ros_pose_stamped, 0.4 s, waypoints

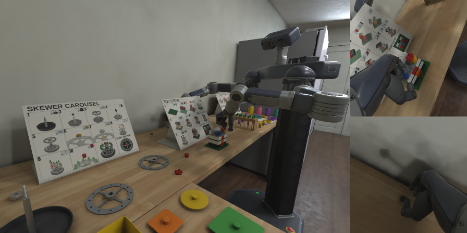R 686 -283 46, 18 19 -96, 70 -71 -1, 14, tips 17 26 106, 17 68 108, 7 44 74, -10 40 66, -21 39 60. L 401 158 114, -1 1 -100, -9 100 1, 14, tips 18 -27 106, 17 -67 108, 7 -43 74, -10 -40 66, -22 -39 60. Base. Camera 764 988 373, -10 -97 -21, -100 9 2
right_pose: {position: {x: 0.6859, y: -0.2827, z: 0.0458}, orientation: {x: -0.917, y: -0.375, z: -0.122, w: 0.054}}
right_gripper: {position: 0.0144}
right_thumb: {thumb_x: 0.0171, thumb_y: 0.0262, thumb_z: 0.1062}
right_index: {index_x: 0.0171, index_y: 0.0676, index_z: 0.1082}
right_middle: {middle_x: 0.0066, middle_y: 0.0437, middle_z: 0.0739}
right_ring: {ring_x: -0.0096, ring_y: 0.0402, ring_z: 0.0662}
right_little: {little_x: -0.0212, little_y: 0.0387, little_z: 0.0599}
left_pose: {position: {x: 0.4014, y: 0.1583, z: 0.1143}, orientation: {x: 0.044, y: -0.999, z: -0.004, w: 0.006}}
left_gripper: {position: 0.0136}
left_thumb: {thumb_x: 0.0177, thumb_y: -0.0266, thumb_z: 0.1065}
left_index: {index_x: 0.0172, index_y: -0.0670, index_z: 0.1076}
left_middle: {middle_x: 0.0066, middle_y: -0.0434, middle_z: 0.0737}
left_ring: {ring_x: -0.0098, ring_y: -0.0399, ring_z: 0.0662}
left_little: {little_x: -0.0216, little_y: -0.0394, little_z: 0.0596}
base: {forward: 0.0000, left: 0.0000, turn_left: 0.000}

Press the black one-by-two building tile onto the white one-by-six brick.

right_pose: {position: {x: 0.6873, y: -0.2842, z: 0.0286}, orientation: {x: -0.923, y: -0.359, z: -0.128, w: 0.051}}
right_thumb: {thumb_x: 0.0170, thumb_y: 0.0261, thumb_z: 0.1062}
right_index: {index_x: 0.0168, index_y: 0.0676, index_z: 0.1081}
right_middle: {middle_x: 0.0066, middle_y: 0.0437, middle_z: 0.0740}
right_ring: {ring_x: -0.0096, ring_y: 0.0402, ring_z: 0.0658}
right_little: {little_x: -0.0210, little_y: 0.0388, little_z: 0.0599}
left_pose: {position: {x: 0.4056, y: 0.1864, z: 0.1025}, orientation: {x: 0.195, y: -0.981, z: -0.002, w: 0.003}}
left_gripper: {position: 0.0135}
left_thumb: {thumb_x: 0.0176, thumb_y: -0.0264, thumb_z: 0.1065}
left_index: {index_x: 0.0176, index_y: -0.0666, index_z: 0.1072}
left_middle: {middle_x: 0.0066, middle_y: -0.0436, middle_z: 0.0736}
left_ring: {ring_x: -0.0098, ring_y: -0.0402, ring_z: 0.0657}
left_little: {little_x: -0.0215, little_y: -0.0395, little_z: 0.0596}
